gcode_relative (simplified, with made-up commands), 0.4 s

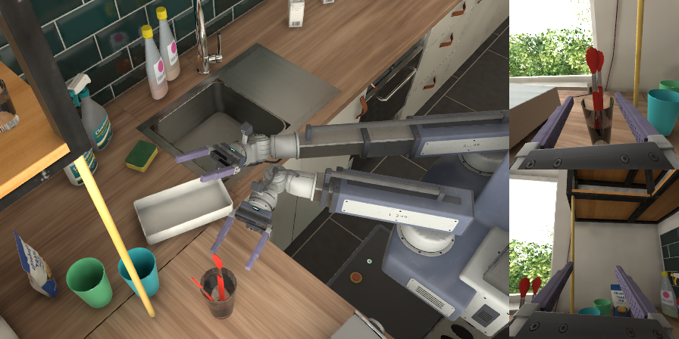R 524 535 1202, 8 90 43, 99 -4 -9, 80. L 341 600 1086, -27 96 -5, 96 27 0, 80. Camera -32 934 2077, 40 -45 -80, -74 -67 0

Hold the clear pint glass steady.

T1 G91 G1 X0.4 Y0.6 Z-40.4
T2 G91 G1 X0.0 Y1.0 Z-40.3
